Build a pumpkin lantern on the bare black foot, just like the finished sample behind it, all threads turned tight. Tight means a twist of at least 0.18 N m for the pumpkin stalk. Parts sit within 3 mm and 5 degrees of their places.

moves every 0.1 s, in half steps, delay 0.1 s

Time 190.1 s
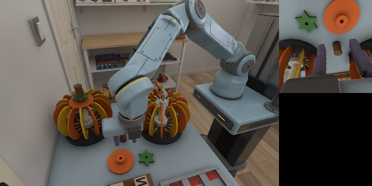C533 R490598325500600504403501476040e534520386

R479556487492492499500
R492534493
R500516498
hold
hold
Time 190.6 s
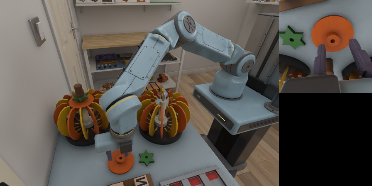C533 R488607323500600500404500472040e531526385

hold
R504514504
R506528506
R500532504
R494524500
R494514498
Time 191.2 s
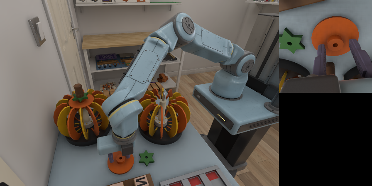C533 R488611324500600500404500473040e530528386

hold
hold
R502500500498500500479
hold
R500498500
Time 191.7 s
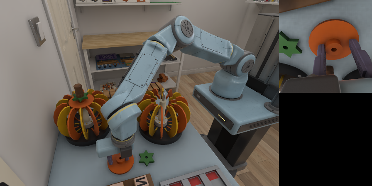C533 R487613323500600500404500473038e529529385

hold
hold
hold
R500500500500500500490
hold
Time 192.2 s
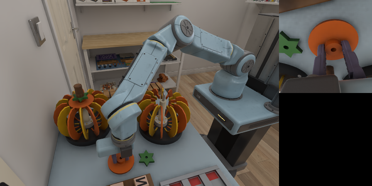C533 R487613323500600500404500473027e529529386

hold
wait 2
R500488500
R500472500
R500440500
R502412502e517456511
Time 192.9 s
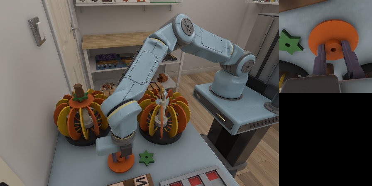C533 R487610323500600500404500473027e530527386

R509394513e523442522
R520390525e528430532
R535398542e535420548
R548412559e542414563
R559434576e547414575
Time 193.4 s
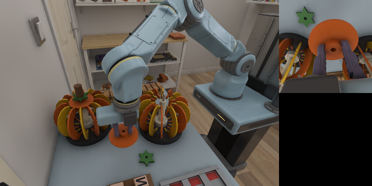C533 R492583329500600499404500473027e537510393

R567450585e553418580
R566462587e557428576
R561470580
R546480559
R530488536
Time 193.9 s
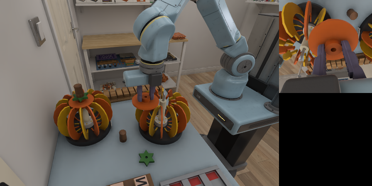C533 R510569352500600500404500473027e554487415

R513496515
R504498504
hold
hold
R512502507
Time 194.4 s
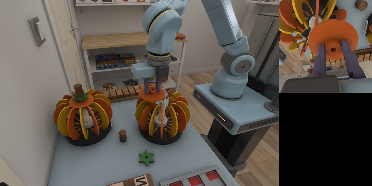C533 R513568355500600500404500473027e556485417

R523502514
R539502523
R546506527
R543506523
R529506516
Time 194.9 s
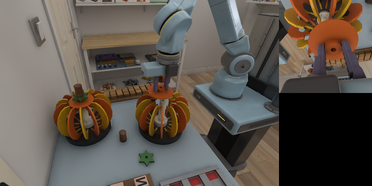C533 R522569360500600500404500473027e564480420

R513504509
hold
hold
hold
R500502500
R500506498
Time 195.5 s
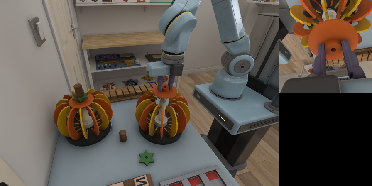C533 R524569361500600500404500473027e565479421

R500510498
R498512500
R500512500
R500510500
R500510500
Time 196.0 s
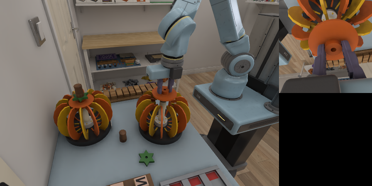C533 R524572361500600500404500473027e564480420

R500510498
R500508498
R500500500
hold
hold
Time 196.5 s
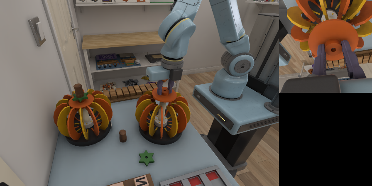C533 R524573361500600500404500473027e563481420

hold
hold
hold
hold
R500502500
